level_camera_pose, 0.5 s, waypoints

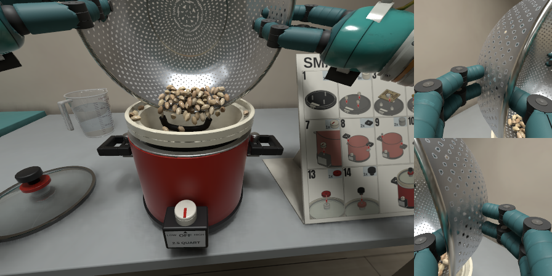R 88 -32 283, -71 -21 67, 70 -23 67, 0, tips 0 -13 144, 12 6 145, -12 4 145. L -142 -48 258, 60 -23 77, 80 21 -56, 0, tips 0 10 145, 12 -6 145, -12 -7 145. Base. Head -4 29. Camera 272, 0 48 88, 100 0 0
R522492321429479567570477567000t500500500i500500500m500500500 L464488314560477577580521444000t500500500i500500500m500500500 B500500500 E500500

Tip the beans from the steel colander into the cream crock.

R522493317427473562568469566000t500526485i500479489m500481489 L465488311562469573579527445000t500473483i500518491m500520489
